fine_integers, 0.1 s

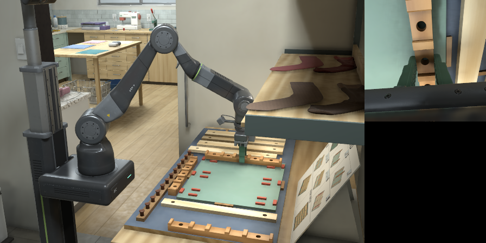R 620 134 49, 0 10 -99, 1 99 10, 27. Base. Camera 858 -1387 685, -29 91 -30, 96 30 -2
62006,13361,4887,-203,-31326,-1637,2697,0,0,0

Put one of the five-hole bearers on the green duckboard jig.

61774,13362,4705,-200,-31398,-1696,0,0,-18,0
